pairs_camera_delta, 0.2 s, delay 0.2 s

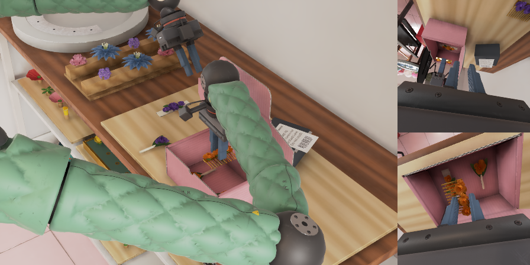R 49 45 1581, 0 79 61, -52 -52 68, 23. L -14 -165 1700, 37 93 5, 82 -35 45, 19. Base. Camera 1945, 0 -79 -61

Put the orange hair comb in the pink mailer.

R: position x=-6 y=-5 z=+9 rotation rx=+0.4 ry=-2.8 rz=-2.1 grip=-1 | L: position x=+1 y=+0 z=+0 rotation rx=-0.1 ry=-0.1 rz=-0.1 | base forward=+0 left=+0 turn_left=+0.0
